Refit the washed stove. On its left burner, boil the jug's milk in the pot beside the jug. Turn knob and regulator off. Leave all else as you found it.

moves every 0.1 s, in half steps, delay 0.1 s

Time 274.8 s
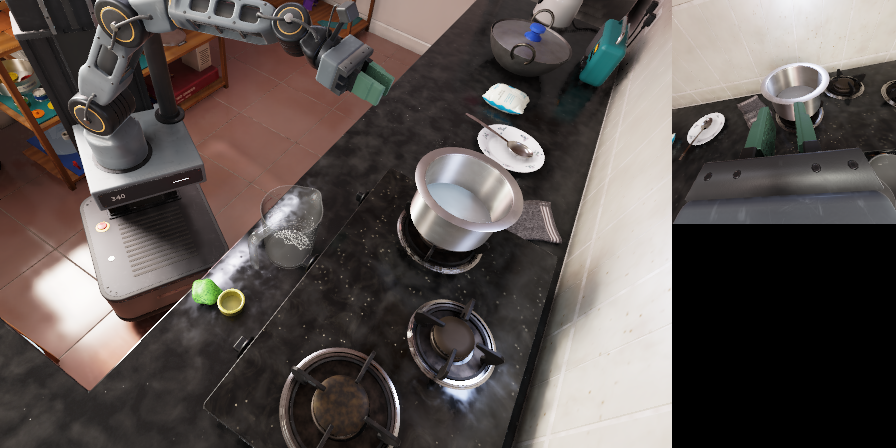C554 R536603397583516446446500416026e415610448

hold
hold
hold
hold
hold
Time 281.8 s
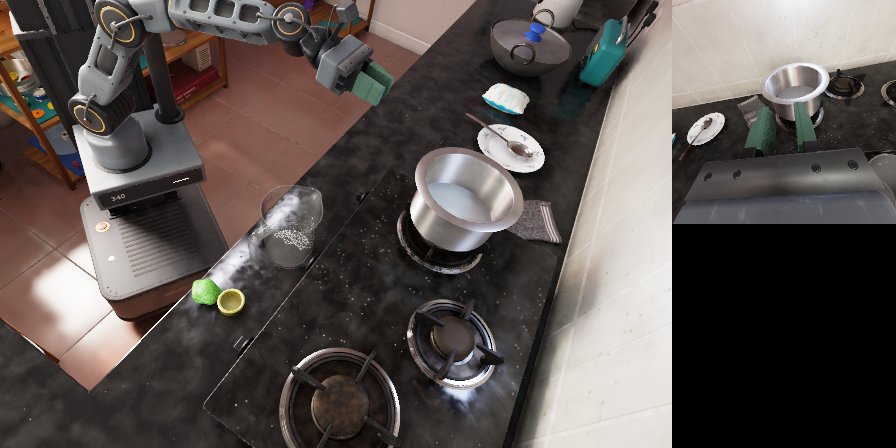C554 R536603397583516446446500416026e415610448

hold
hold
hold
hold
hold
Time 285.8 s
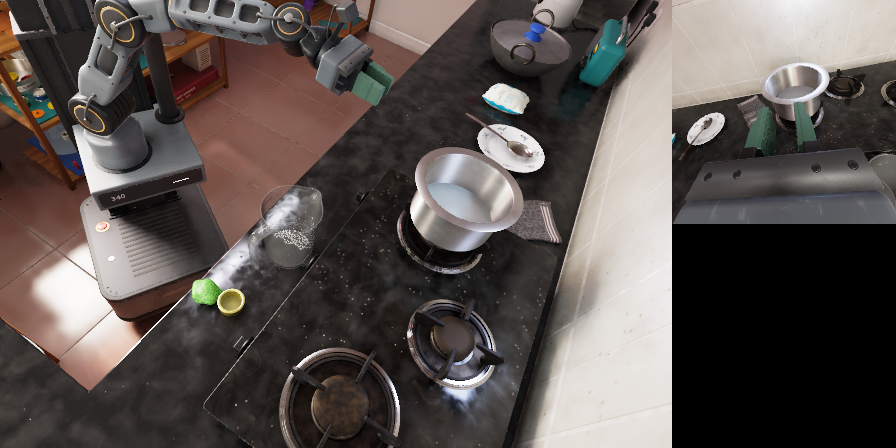C554 R536603397583516446446500416026e415610448

hold
hold
hold
hold
hold
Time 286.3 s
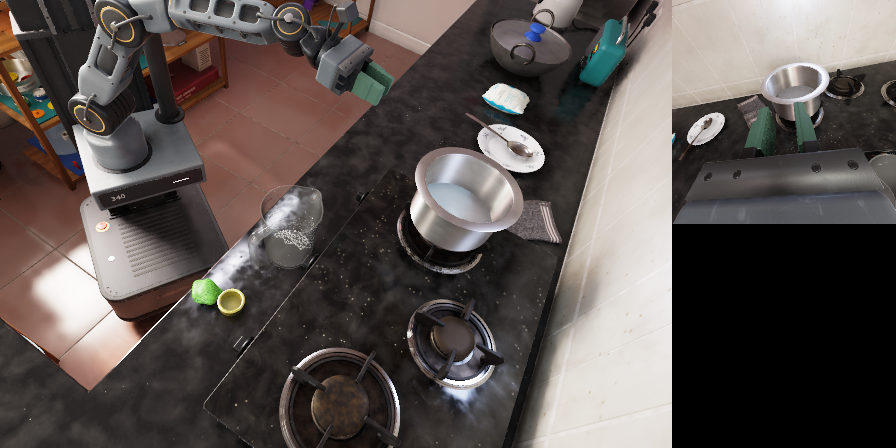C554 R536603397583516446446500416026e415610448

hold
hold
hold
hold
hold
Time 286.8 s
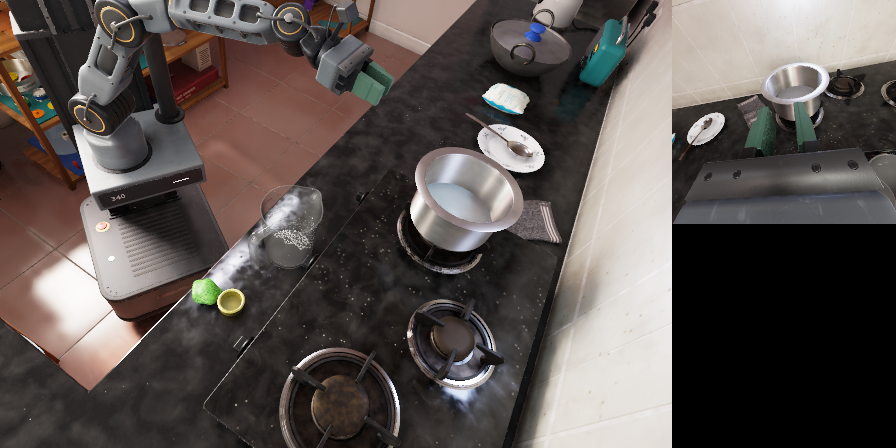C554 R536603397583516446446500416026e415610448

hold
hold
hold
hold
hold
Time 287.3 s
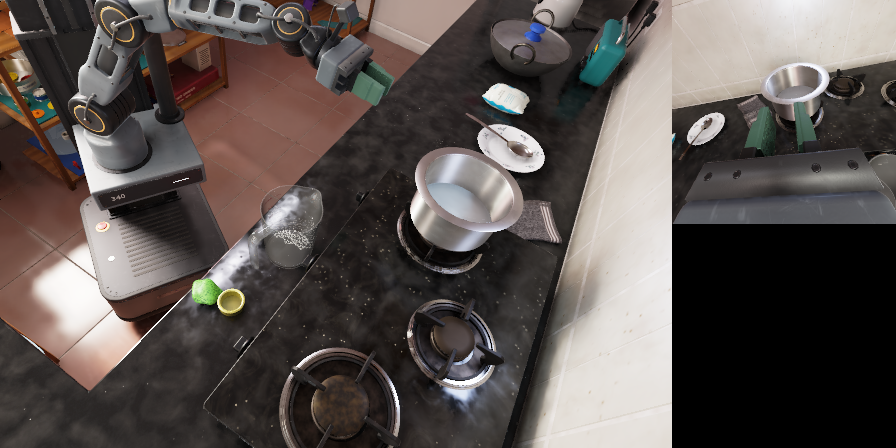C554 R536603397583516446446500416026e415610448

hold
hold
hold
hold
hold
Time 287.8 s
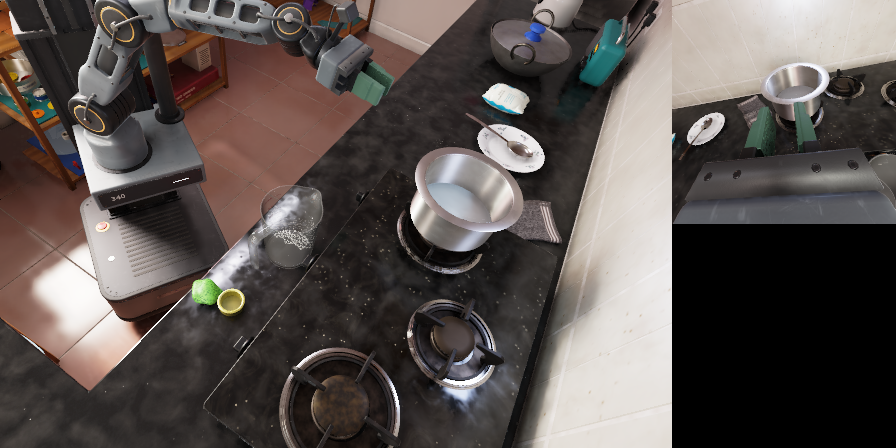C554 R536603397583516446446500416026e415610448

hold
hold
hold
hold
hold
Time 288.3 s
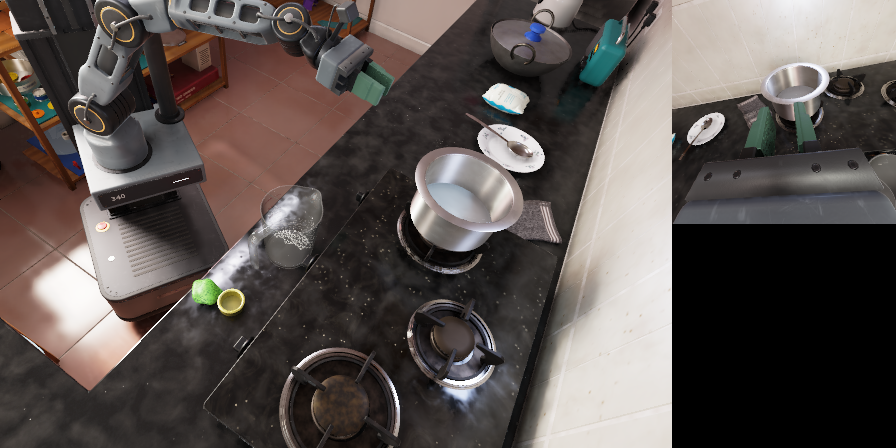C554 R536603397583516446446500416026e415610448

hold
hold
hold
hold
hold
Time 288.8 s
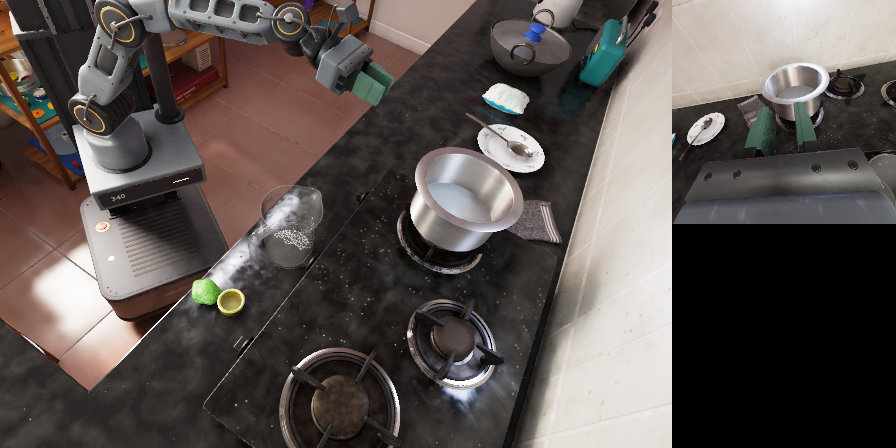C554 R536603397583516446446500416026e415610448

hold
hold
hold
hold
hold
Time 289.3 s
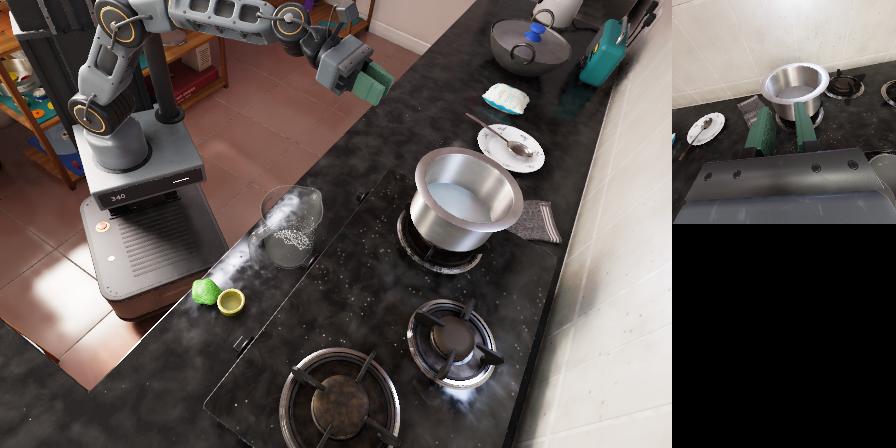C554 R536603397583516446446500416026e415610448

hold
hold
hold
hold
hold
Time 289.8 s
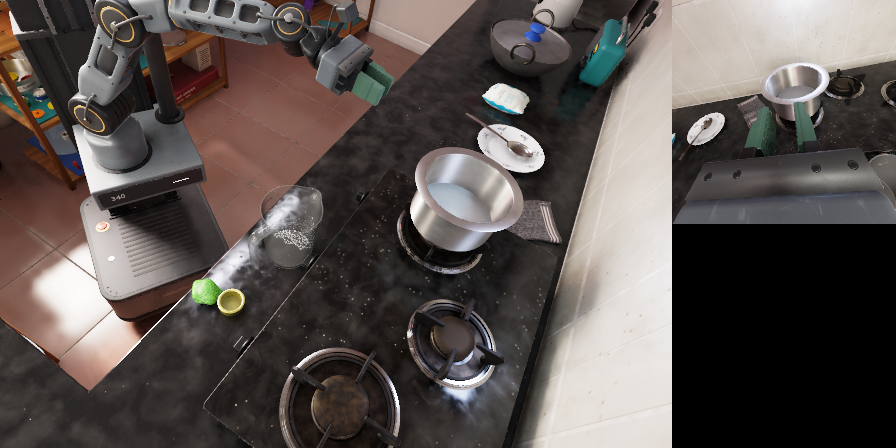C554 R536603397583516446446500416026e415610448

hold
hold
hold
hold
hold
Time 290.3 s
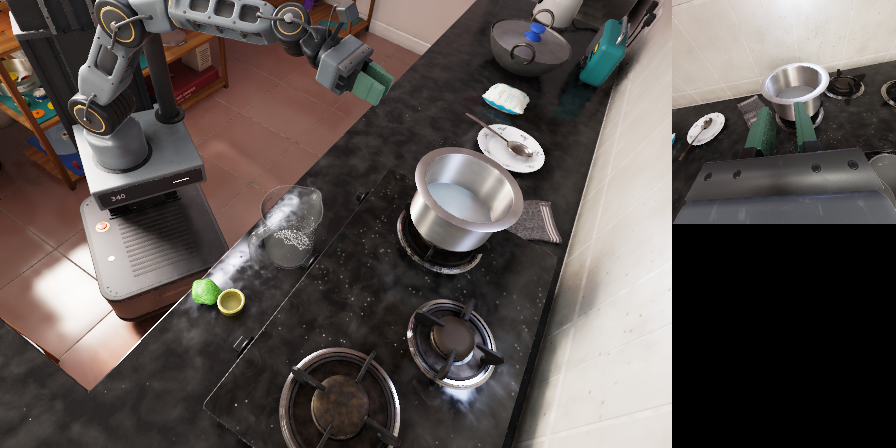C554 R536603397583516446446500416026e415610448

hold
hold
hold
hold
hold
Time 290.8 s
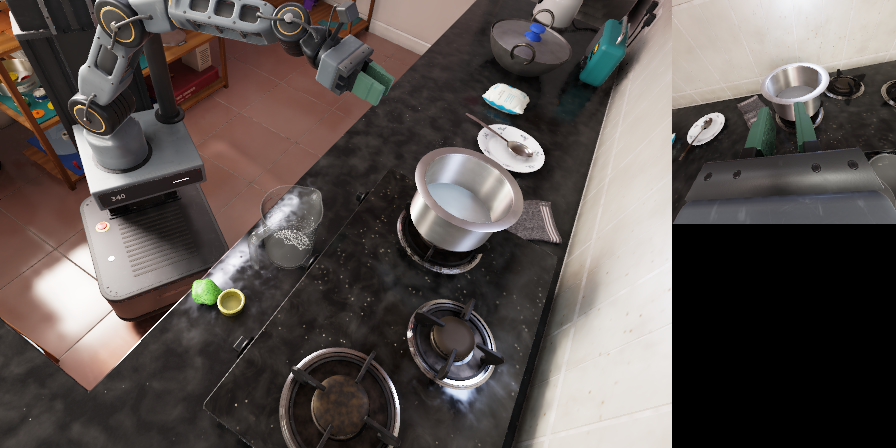C554 R536603397583516446446500416026e415610448

hold
hold
hold
hold
hold
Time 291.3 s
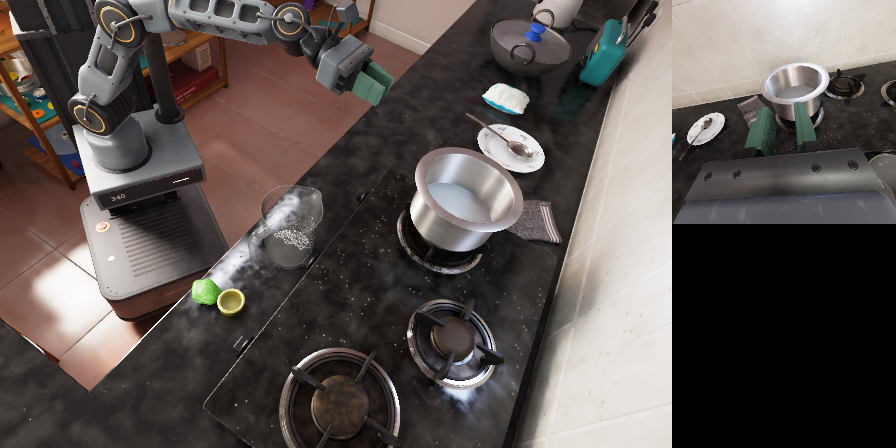C554 R536603397583516446446500416026e415610448

hold
hold
hold
hold
hold
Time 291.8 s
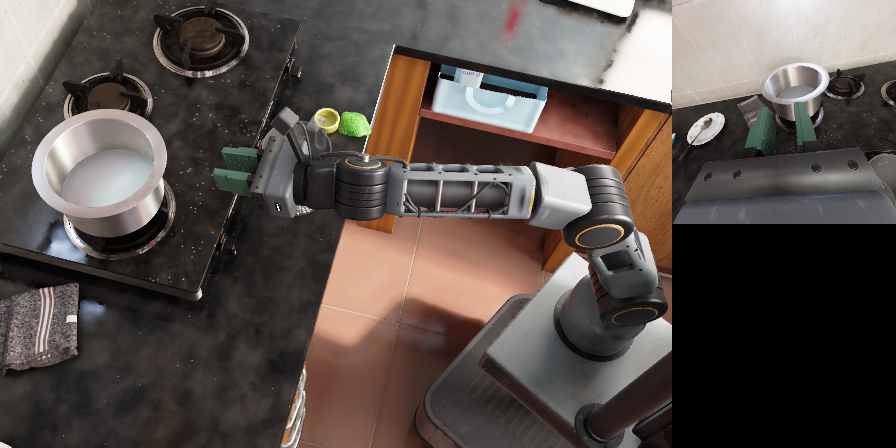C560 R467712391405516525526500597026e598719381

hold
hold
hold
hold
hold
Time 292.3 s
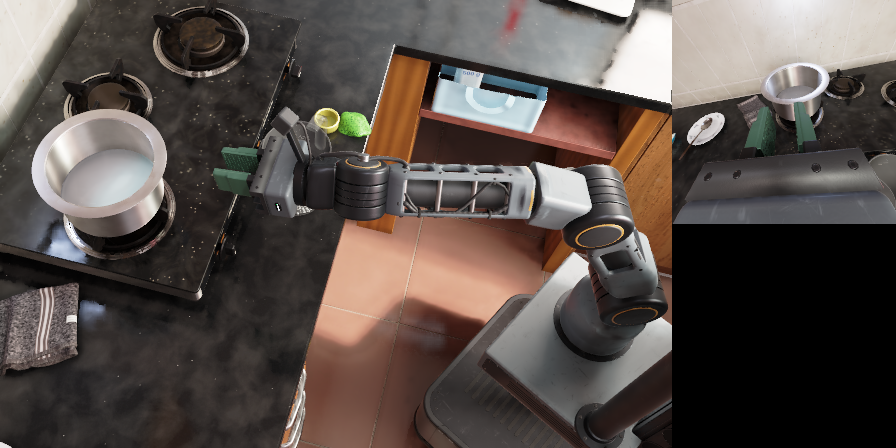C560 R467712391405516525526500597026e598719381

hold
hold
hold
hold
hold
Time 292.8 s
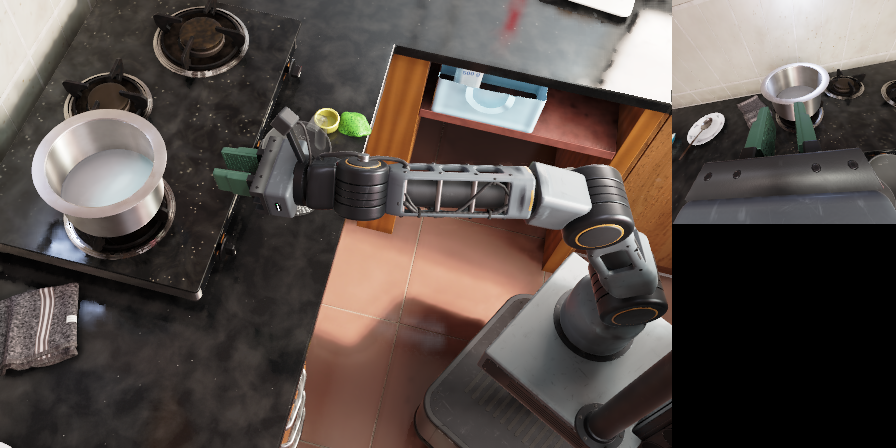C560 R467712391405516525526500597026e598719381

hold
hold
hold
hold
hold
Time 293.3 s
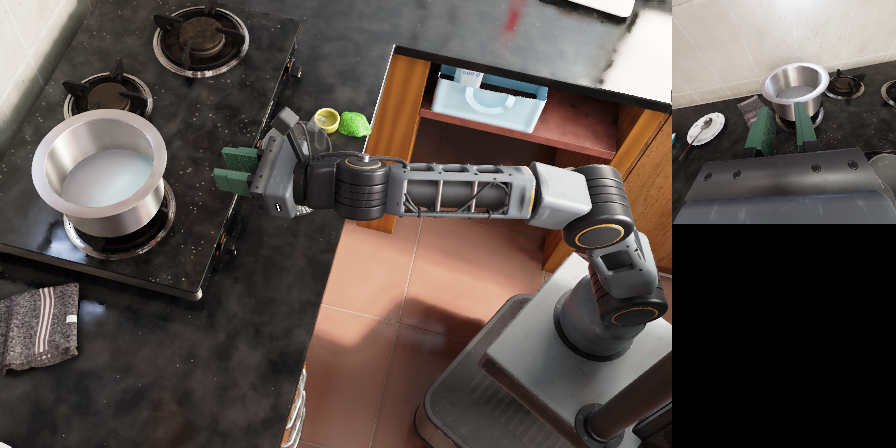C560 R467712391405516525526500597026e598719381

hold
hold
hold
hold
hold
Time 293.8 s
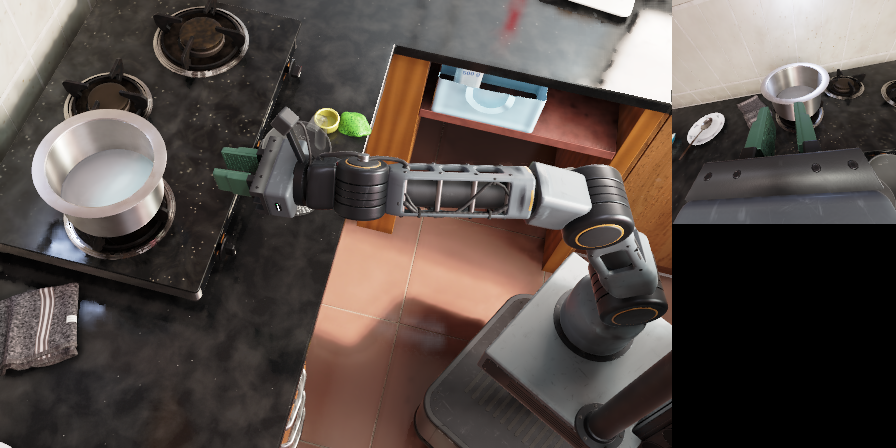C560 R467712391405516525526500597026e598719381

hold
hold
hold
hold
hold
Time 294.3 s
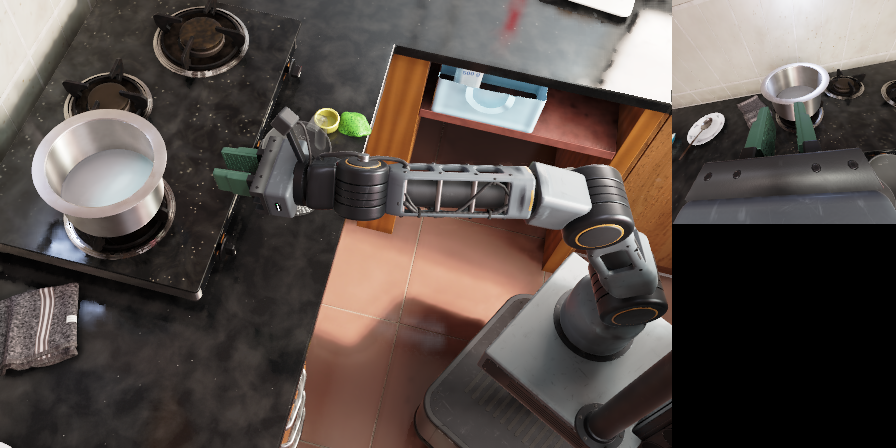C560 R467712391405516525526500597026e598719381

hold
hold
hold
hold
hold
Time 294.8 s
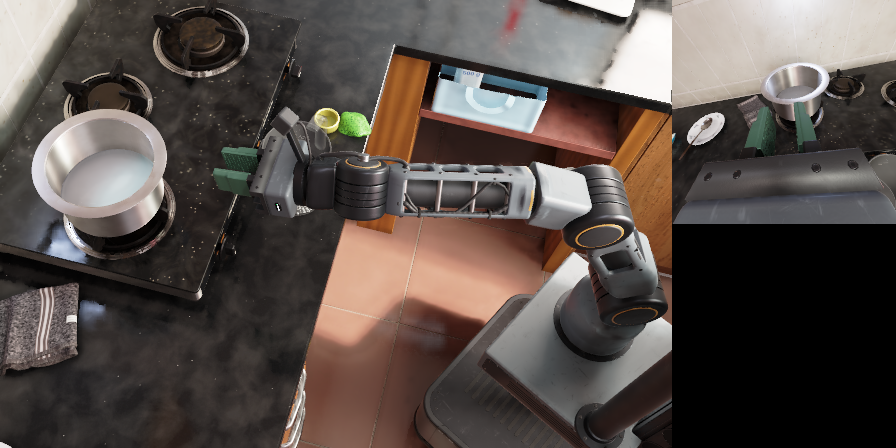C560 R467712391405516525526500597026e598719381

hold
hold
hold
hold
hold
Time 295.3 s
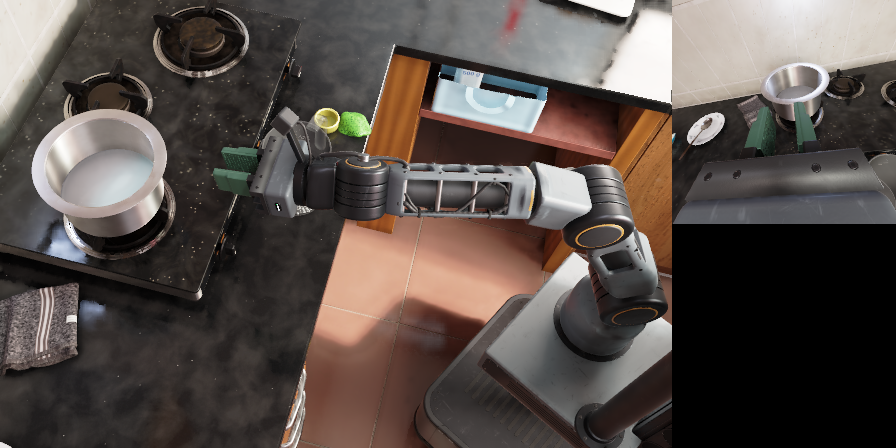C560 R467712391405516525526500597026e598719381

hold
hold
hold
hold
hold
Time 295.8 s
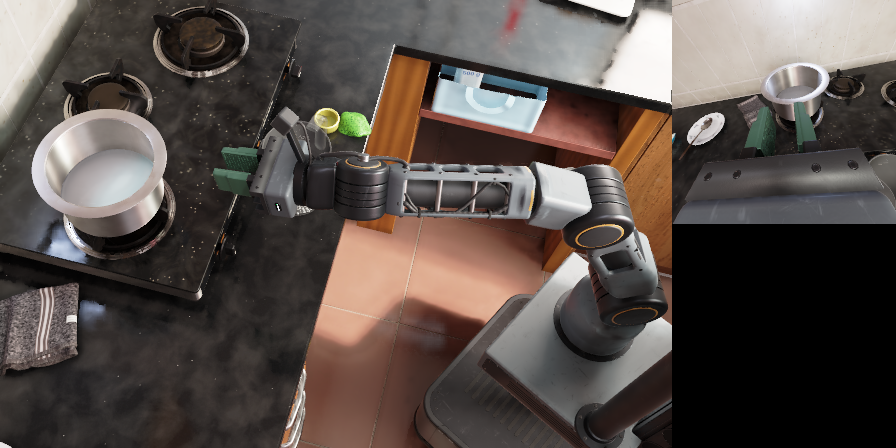C560 R467712391405516525526500597026e598719381

hold
hold
hold
hold
hold
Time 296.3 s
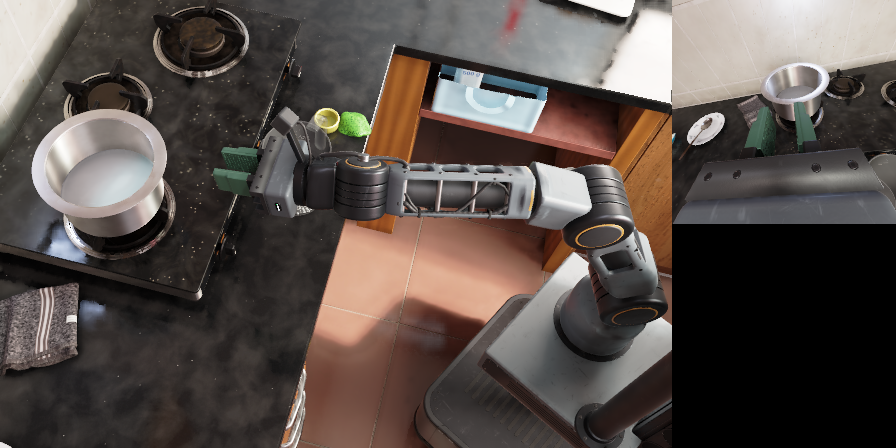C560 R467712391405516525526500597026e598719381

hold
hold
hold
hold
hold
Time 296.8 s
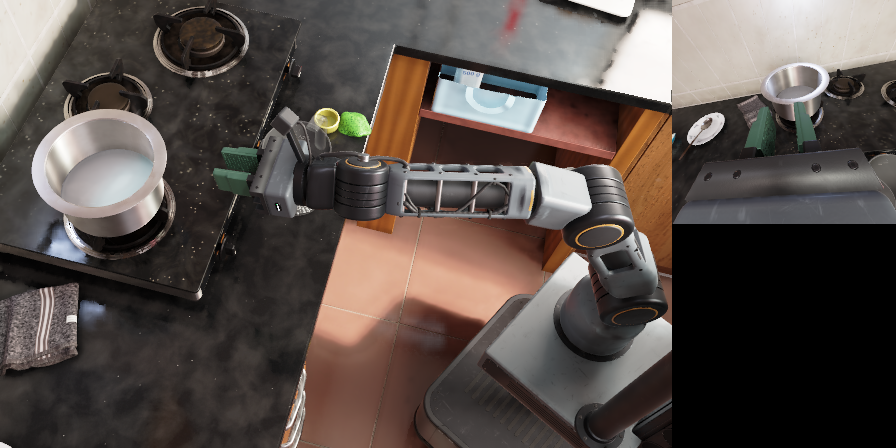C560 R467712391405516525526500597026e598719381

hold
hold
hold
hold
hold
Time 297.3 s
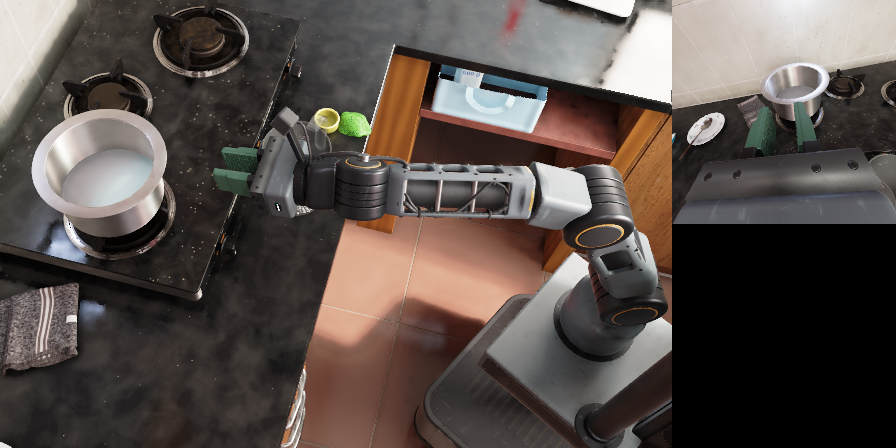C560 R467712391405516525526500597026e598719381

hold
hold
hold
hold
hold
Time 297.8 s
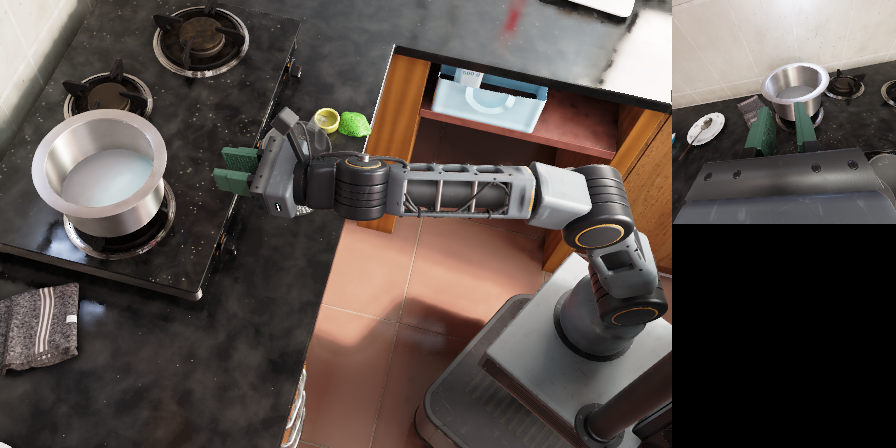C560 R467712391405516525526500597026e598719381

hold
hold
hold
hold
hold
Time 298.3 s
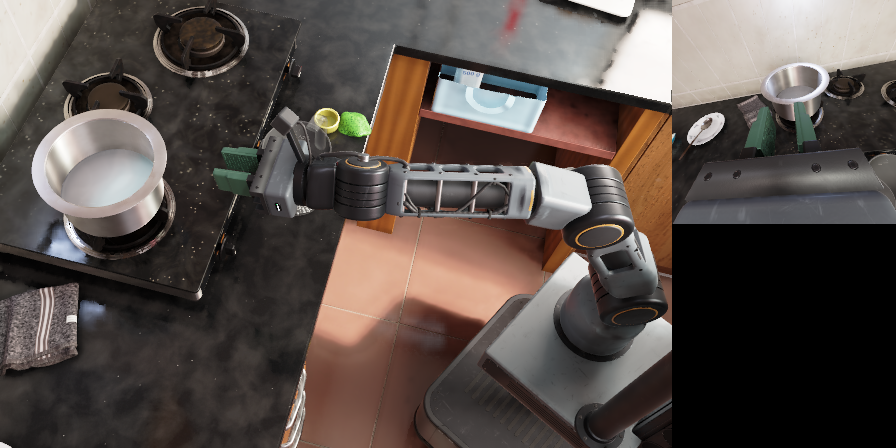C560 R467712391405516525526500597026e598719381

hold
hold
hold
hold
hold
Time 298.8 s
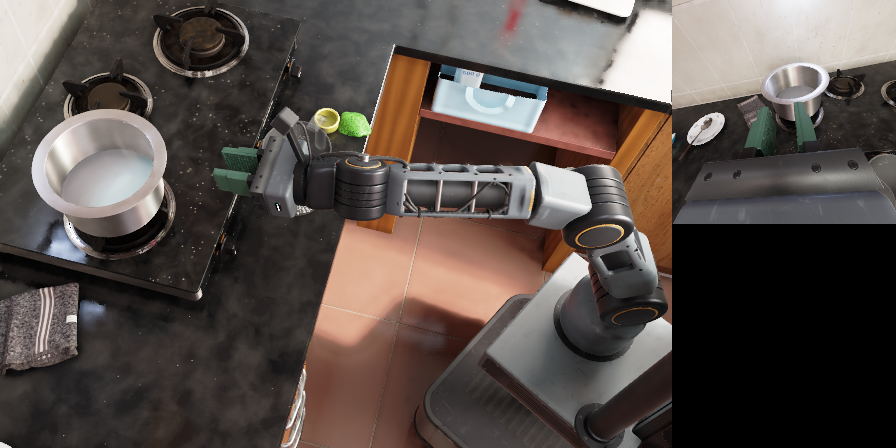C560 R467712391405516525526500597026e598719381

hold
hold
hold
hold
hold
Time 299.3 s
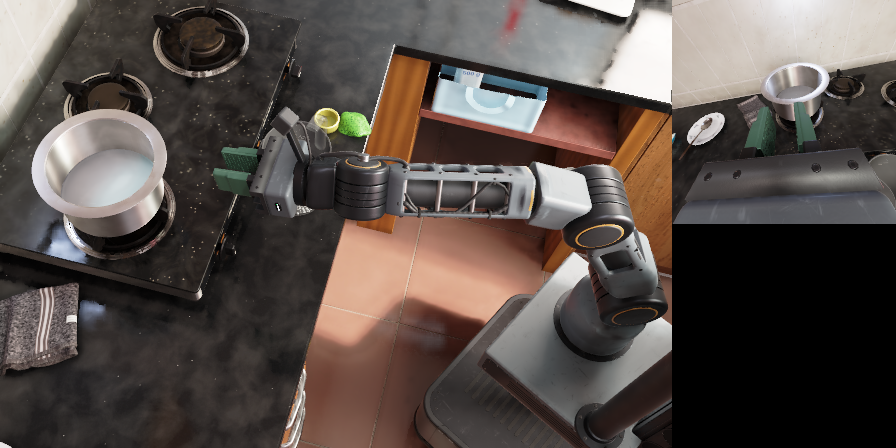C560 R467712391405516525526500597026e598719381

hold
hold
hold
hold
hold
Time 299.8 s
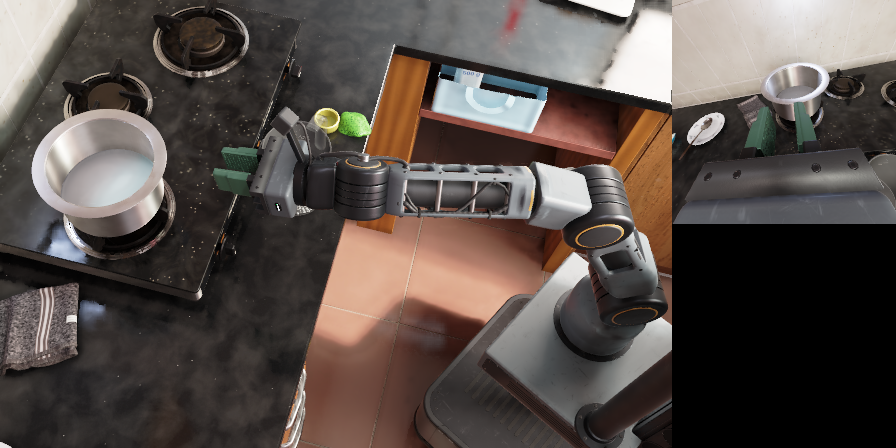C560 R467712391405516525526500597026e598719381

hold
hold
hold
hold
hold
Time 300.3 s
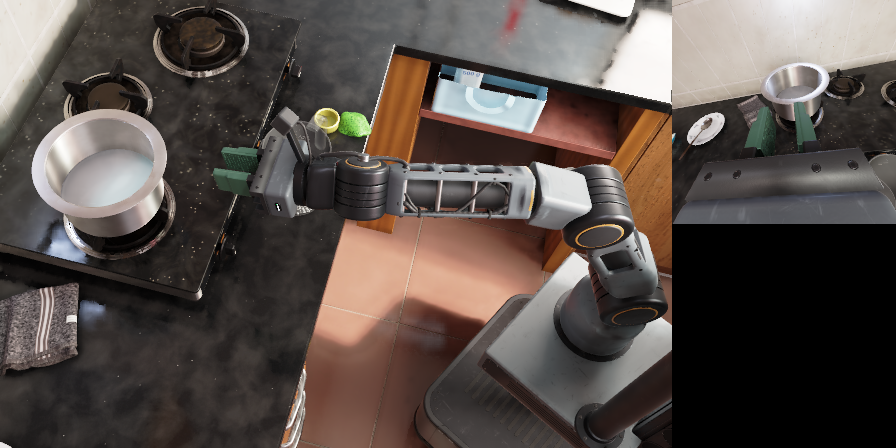C560 R467712391405516525526500597026e598719381

hold
hold
hold
hold
hold
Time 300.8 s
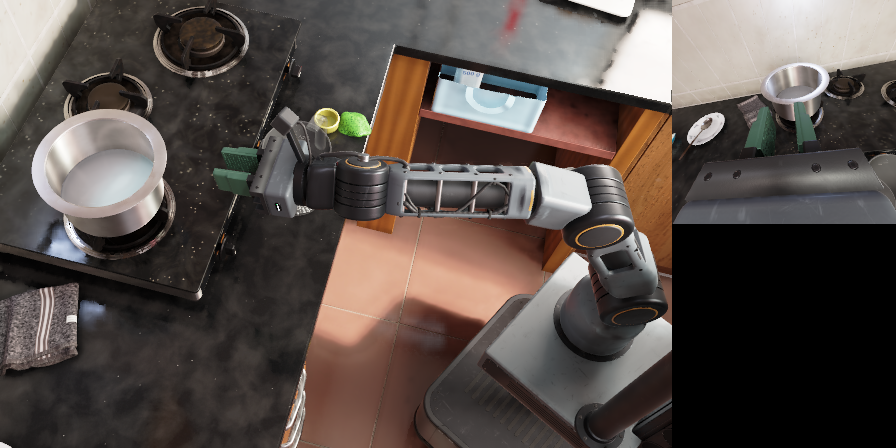C560 R467712391405516525526500597026e598719381

hold
hold
hold
hold
hold
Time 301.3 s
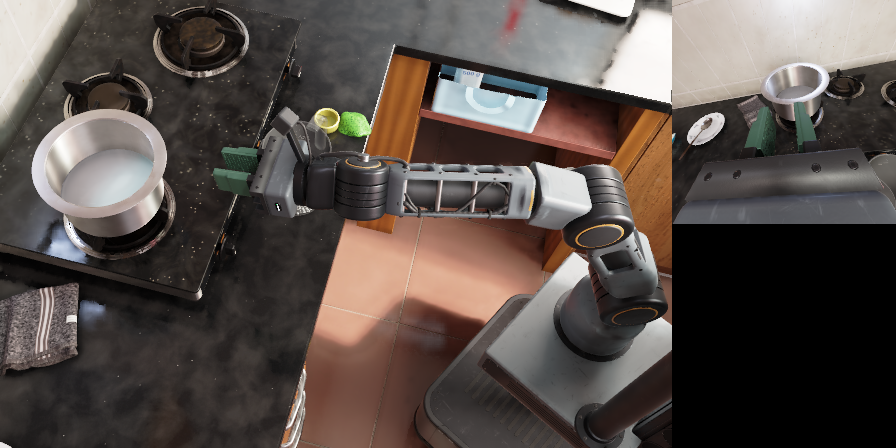C560 R467712391405516525526500597026e598719381

hold
hold
hold
hold
hold
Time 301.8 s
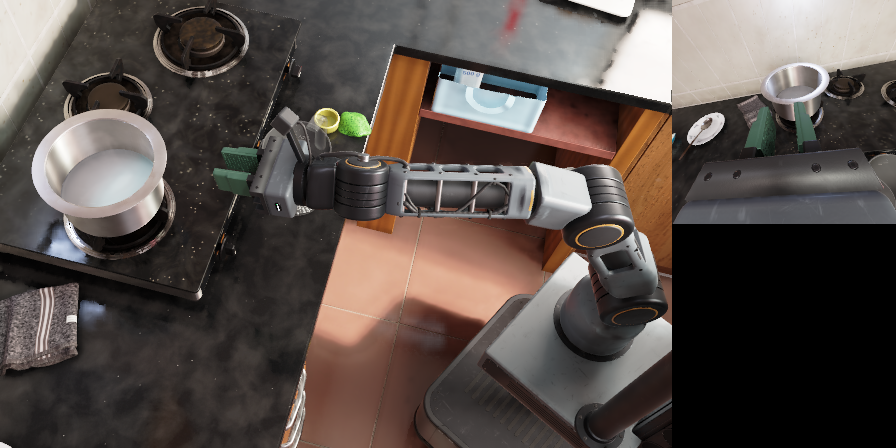C560 R467712391405516525526500597026e598719381

hold
hold
hold
hold
hold
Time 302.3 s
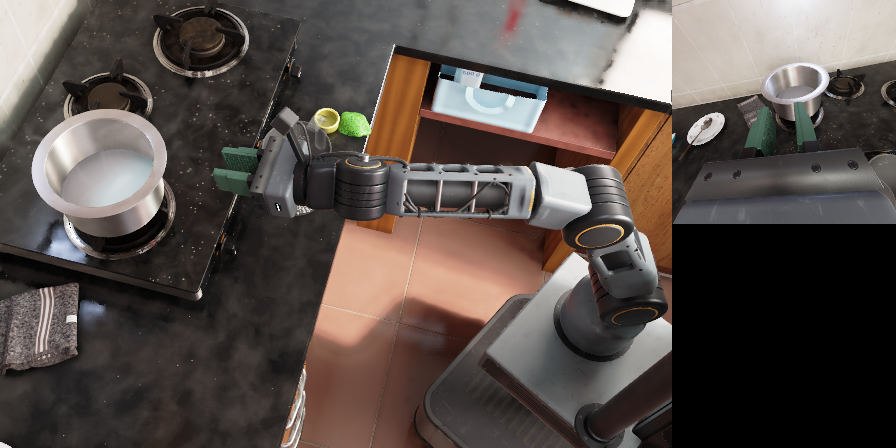C560 R467712391405516525526500597026e598719381

hold
hold
hold
hold
hold
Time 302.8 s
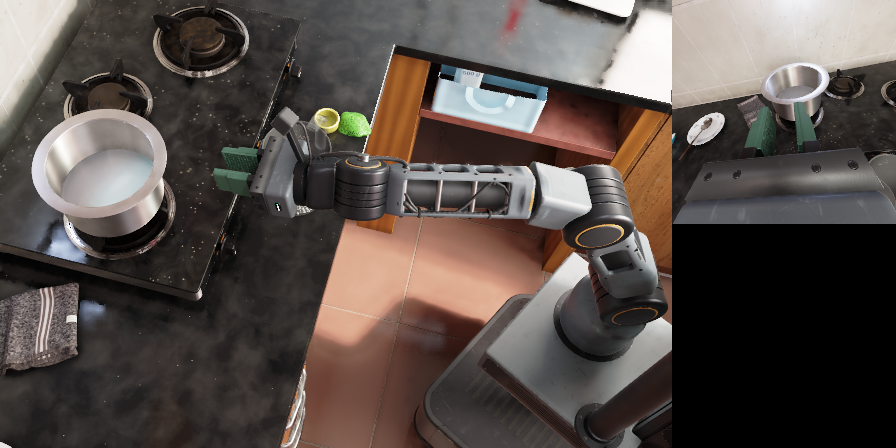C560 R467712391405516525526500597026e598719381

hold
hold
hold
hold
hold
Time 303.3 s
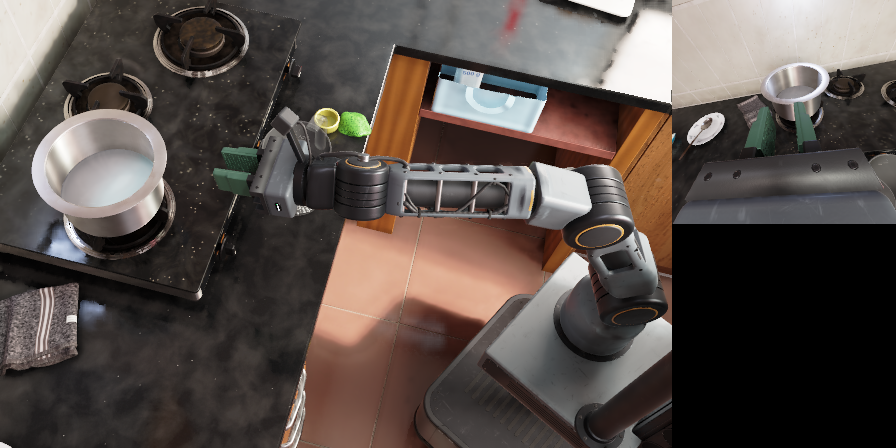C560 R467712391405516525526500597026e598719381

hold
hold
hold
hold
hold
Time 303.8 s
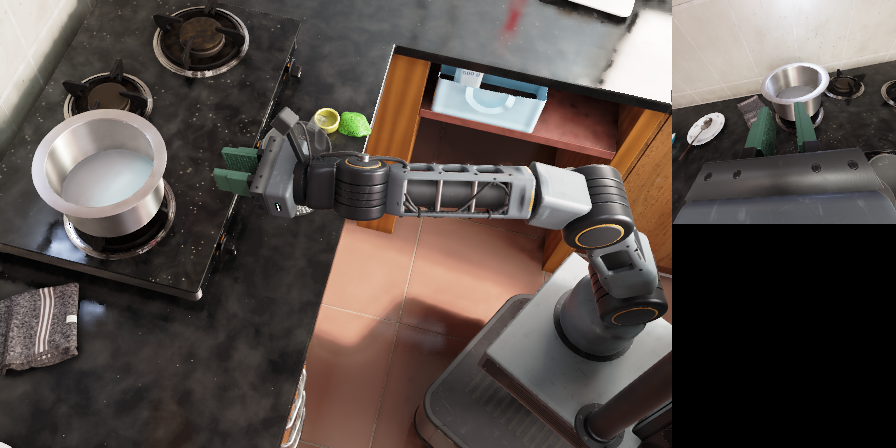C560 R467712391405516525526500597026e598719381

hold
hold
hold
hold
hold
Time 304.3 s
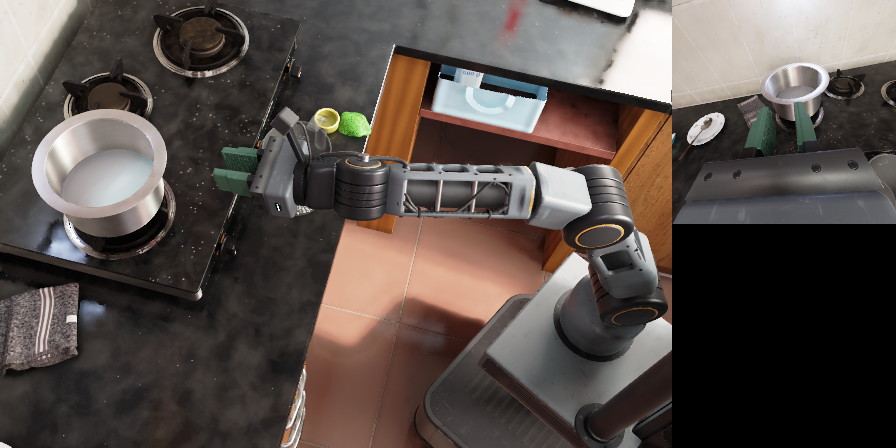C560 R467712391405516525526500597026e598719381

hold
hold
hold
hold
hold
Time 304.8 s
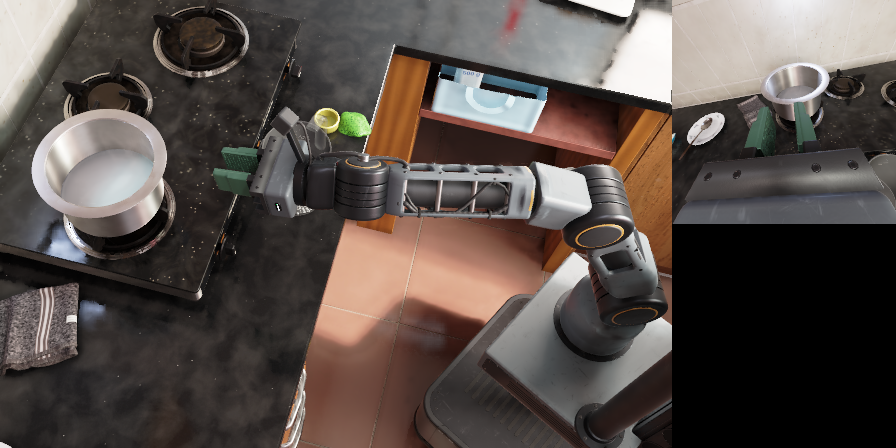C560 R467712391405516525526500597026e598719381

hold
hold
hold
hold
hold
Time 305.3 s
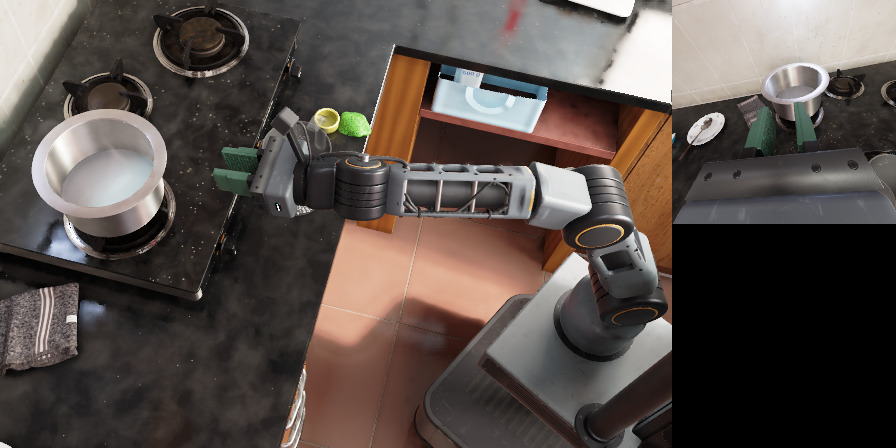C560 R467712391405516525526500597026e598719381

hold
hold
hold
hold
hold
